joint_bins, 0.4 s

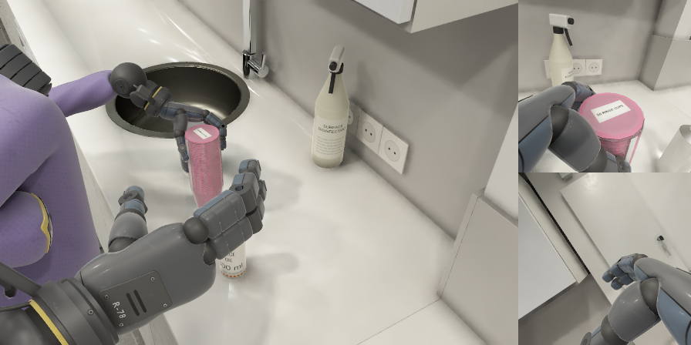R joints 70 35 -33 111 -101 43 -102, 479 -62 543, -10 99 -12, 96 13 26, 83, tips 17 -11 104, 26 92 107, 7 92 107. L joints -44 27 55 141 67 -56 48, 288 435 183, 47 -54 -70, -76 -65 0, 61, tips 17 -2 106, 26 -78 106, 7 -78 106. Torso joints 444. Camera 609 -344 819, -19 74 -64, 97 25 0

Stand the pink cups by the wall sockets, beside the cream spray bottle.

128 128 128 128 128 128 128 255 128 128 128 128 128 128 128 128 128 128 134 139 133 134 120 137 142 128 128 128 128 128 129 128 128 128 128
